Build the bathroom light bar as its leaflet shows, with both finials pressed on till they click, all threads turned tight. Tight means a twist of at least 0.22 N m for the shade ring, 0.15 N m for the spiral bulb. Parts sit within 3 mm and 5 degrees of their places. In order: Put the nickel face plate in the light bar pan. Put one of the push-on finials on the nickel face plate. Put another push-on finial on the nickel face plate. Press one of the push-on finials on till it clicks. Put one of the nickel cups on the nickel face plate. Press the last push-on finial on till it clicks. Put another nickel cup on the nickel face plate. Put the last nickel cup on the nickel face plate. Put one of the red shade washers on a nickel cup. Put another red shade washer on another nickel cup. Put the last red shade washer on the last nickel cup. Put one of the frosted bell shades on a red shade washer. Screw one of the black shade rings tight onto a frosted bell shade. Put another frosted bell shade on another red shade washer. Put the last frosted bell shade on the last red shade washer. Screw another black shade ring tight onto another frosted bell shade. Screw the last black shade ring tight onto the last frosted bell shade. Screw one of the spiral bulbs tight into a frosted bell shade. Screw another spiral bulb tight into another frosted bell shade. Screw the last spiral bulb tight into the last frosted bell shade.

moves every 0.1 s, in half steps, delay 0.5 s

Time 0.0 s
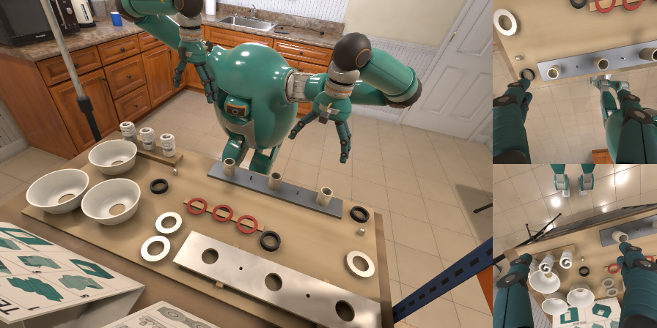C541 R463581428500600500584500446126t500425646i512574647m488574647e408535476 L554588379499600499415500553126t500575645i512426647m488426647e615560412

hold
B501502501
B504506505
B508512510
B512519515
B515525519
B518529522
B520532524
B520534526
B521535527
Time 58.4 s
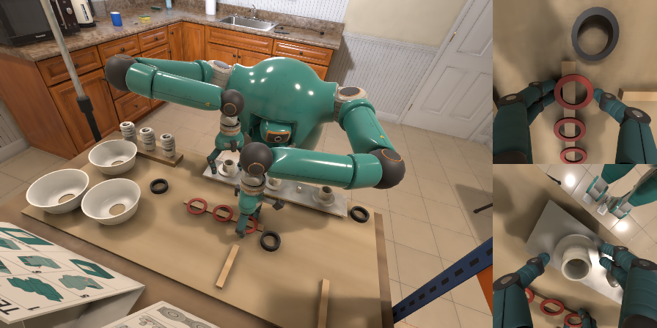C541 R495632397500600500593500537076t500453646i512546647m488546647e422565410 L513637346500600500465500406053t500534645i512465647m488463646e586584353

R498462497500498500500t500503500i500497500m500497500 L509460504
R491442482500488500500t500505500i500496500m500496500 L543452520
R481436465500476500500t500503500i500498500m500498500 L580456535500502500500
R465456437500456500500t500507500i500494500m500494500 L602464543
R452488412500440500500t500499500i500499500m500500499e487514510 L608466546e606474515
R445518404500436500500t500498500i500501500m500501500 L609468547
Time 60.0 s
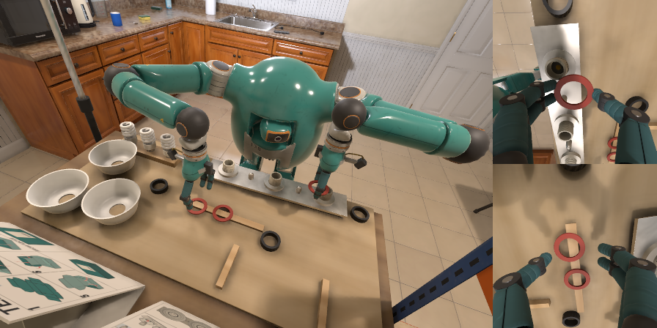C541 R475630362500600501536499593070t500456646i512542647m488543647e419571411 L566617369500600499463499407051t500533645i512466646m488465647e636571367

hold
L500500500500500500500
hold
hold
R502516499 L498510501
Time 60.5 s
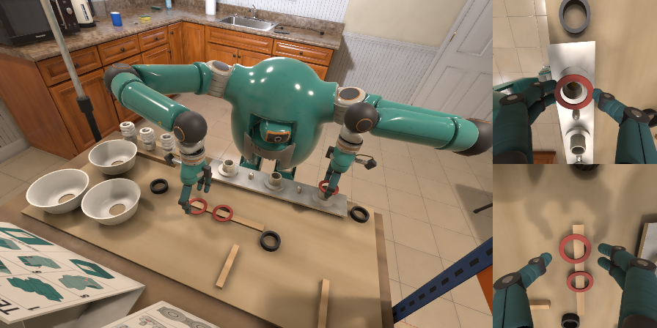C541 R474630361500600500533500595070t500456646i512542647m488543647e419571411 L573621373500600500462500407051t500533645i512466646m488465647e646570375

R503532498 L498520501
R503538498 L498524501
R502530499t500504500i500496500m500496500 L500522500t500485496i500512498m500514497
R500518500t500511500i500489500m500489500 L501524502t500495499i500504499m500505499
R498508501t500506500i500496500m500496500 L501524502t500501500i500499500m500499500e504500502
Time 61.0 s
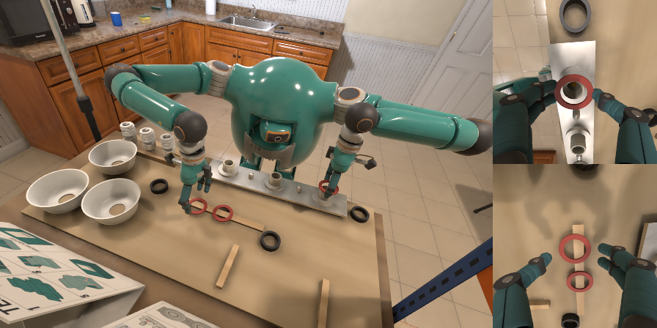C541 R474631361500600500533500594070t500456646i512542647m488543647e419571411 L573621373500600500462500407051t500533645i512466646m488465647e646570375

Rt500502500i500498500m500498500 L500514500t500502500i500498500m500498500e501496502
Rt500504500i500495500m500495500 Lt500503500i500497500m500497500e503500501
Lt500503500i500496500m500496500
L500500500t500507500i500494500m500494500
Rt500506499m500496499 Lm500496500
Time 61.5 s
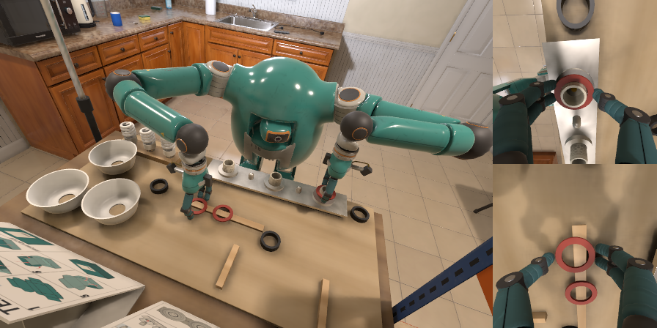C541 R475638361500600500533500595058t500462646i512538647m488537647e419575410 L572628373500600500462500407053t500535645i512466646m488464647e646573374

Rt500514497i500489498m500490498 Lt500504500m500498500
Rt500521494i500483497m500484497
Rt500521494i500482496
Rt500521494i500481496m500482496
hold
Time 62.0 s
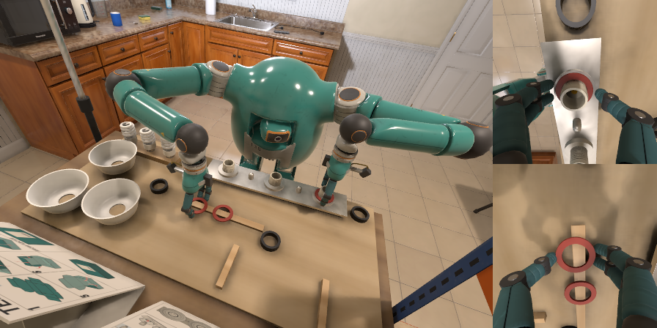C541 R475638361500600500533500594054t500465646i512536647m488535647e419575410 L573629373500600500462500407064t500541645i512460646m488459647e647573375

R499500498
R500484500
R503466505
R515450528
R530444552
R540444572500502500500
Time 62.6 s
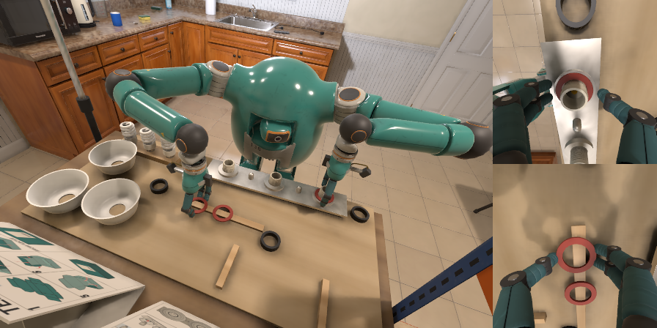C541 R475638361500600500533500594051t500467645i512536646m488534646e419575410 L573629373500600500462500407068t500543645i512458646m488458647e647573375

R545448580e498460513
R549458587502502499500
R551468591502502499500
R547486586503504501500
R542498575
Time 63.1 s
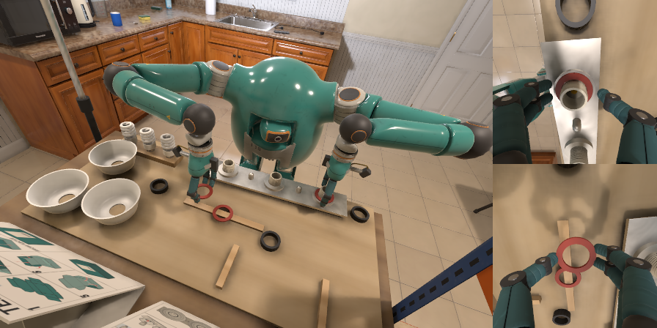C541 R479627368500600500533500594051t500467645i512535646m488534646e419570411 L573629373500600500462500407068t500543645i512458646m488458647e647573375

R529512550
R515520524
R505516508
R501506502
R500502500
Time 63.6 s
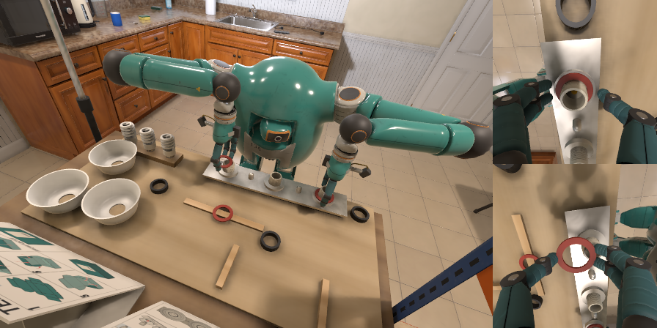C541 R493618394500600500536500593051t500467645i512535646m488534646e421562411 L573629373500600500462500407068t500543645i512458646m488458647e647572375

hold
hold
hold
hold
R501510497e500498500
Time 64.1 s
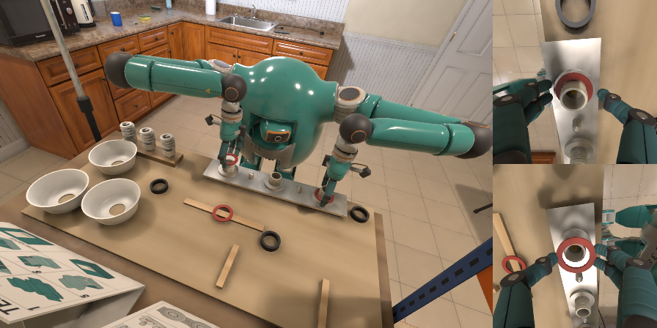C541 R495621397500600500536500593051t500467645i512535646m488534646e422563410 L573629373500600500462500407068t500543645i512458646m488458647e647572375

R501520497
R501522497
R500524500t500516497i500486498m500487498
R500524500t500505499i500495499m500495499
R500524500t500499500i500501500m500501500
R500514500t500498500i500502500m500502500
R500506500t500498500i500503500m500503500
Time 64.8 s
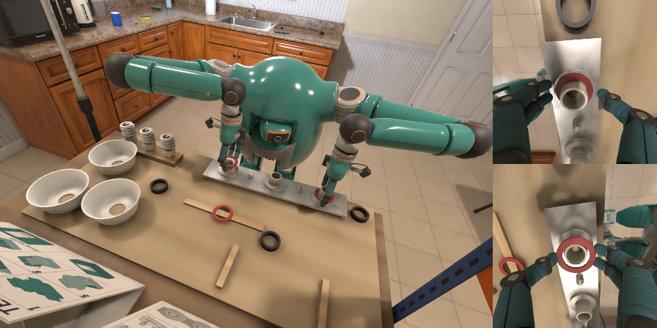C541 R495624396500600500536500593051t500467645i512535646m488534646e422563410 L573629373500600500462500407068t500543645i512458646m488458647e647572375

Rt500497500i500504500m500504500
Rt500492500i500506500m500507500
Rt500494500i500504500m500504500
Rt500496500i500501500
hold
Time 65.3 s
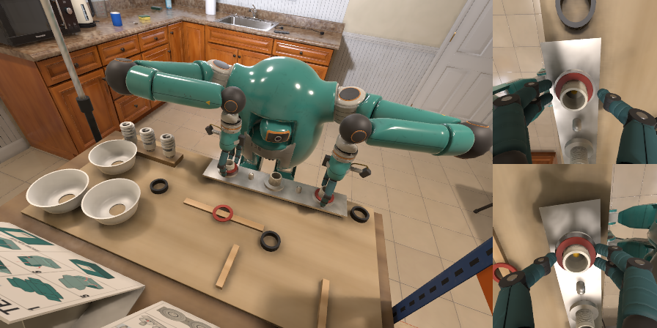C541 R495629396500600500536500593056t500464645i512537646m488536646e422567409 L573629373500600500462500407068t500543645i512458646m488458647e647572375

hold
R500478500 L497478499t500501500i500499500m500499500
R494456499t500496500i500504500m500504500 L489456497
R470448490500504500500t500487500i500512500m500513500 L460448489
R441452480499510498500t500480500i500520500m500520500 L426452483
R409472471499512498500t500475500i500525500m500525500 L398470476499502498500
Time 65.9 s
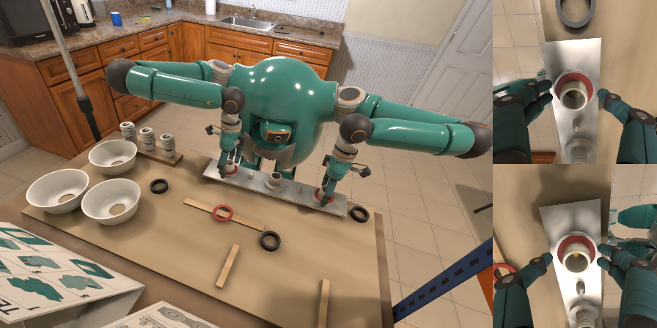C541 R496630396500600500536500593067t500457645i512542647m488541646e422567409 L573629373500600500462500407068t500543645i512458646m488458647e647572375

R389492465500514500500t500483500i500518500m500518500e442502588 L382490472
R381500461500516500500t500491500i500512499m500513499e451506584 L376500471
R383500460500516500500t500494500e460508576 L379504472498502501500
R382498462498516501500e473502566 L382512472
R382500462498516501500 L383524474
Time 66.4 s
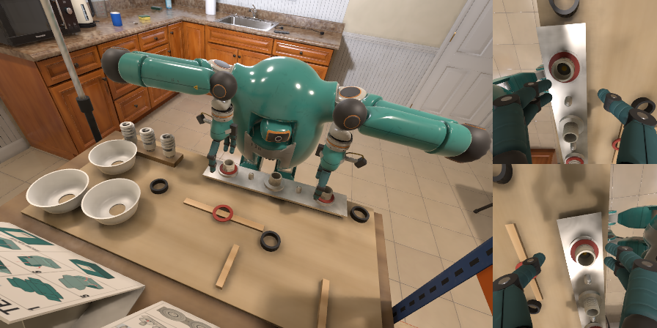C541 R487619393501600500540500592099t500441646i512557647m488557647e418562416 L561618370500600500462500407069t500544645i512458646m488457647e637571368

R382502462498516501500 L382534472
R382502462500516500500 L384538473498502501500
R384500461500516500500 L392534473
R383500460499516503500 L400530475
R383500460499516503500 L425524481
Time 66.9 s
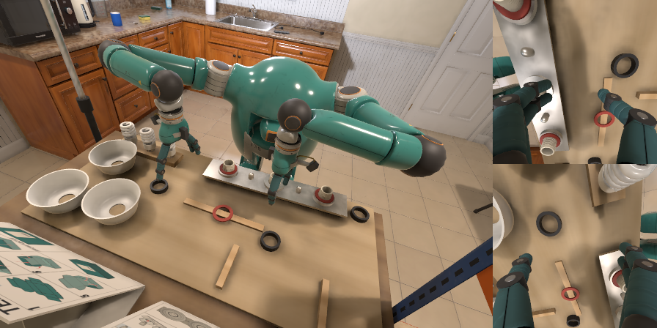C541 R454618383501600500553500585126t500425646i512574646m488575646e405563437 L529619363500600501461501408069t500544645i512458646m488457647e603573354

R384500461498516501500e503502489 L450518488
R385502463498514501500 L477508493
R384500461499514503500 L493502497
R391500461499514503500
R402500464498514501500
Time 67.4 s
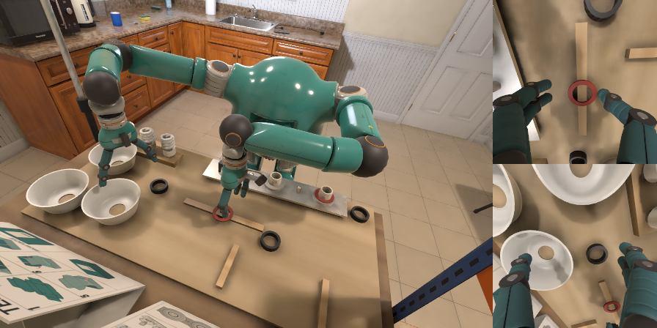C541 R418619372501600501566499575126t500424646i512574646m488575646e402566444 L498628356501600501460501408069t500544645i512458646m488457647e571578356

R425500474498510501500
R451500481499506503500
R477498489499504503500
L500500500
R501500497
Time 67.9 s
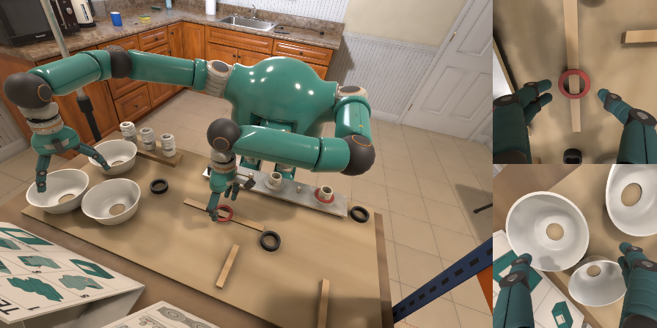C541 R391619364501600501575499566126t500424646i512574646m488575646e404568438 L495629355500600500460500408069t500544645i512458646m488457647e568579357

hold
hold
hold
Rt500499499i500502500m500501500
Rt500492495i500509496m500509496
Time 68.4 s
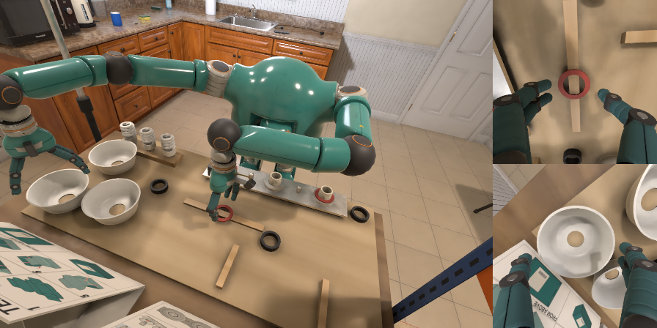C541 R381619361500600500578500563126t500424646i512574646m488575646e407570430 L495629355500600500460500408069t500544645i512458646m488457647e568579357

Rt500482488i500519490m500518490
Rt500477483i500524485m500523485
Rt500482485i500520486m500519486
Ri500511491m500512491
hold
Rt500498498
hold
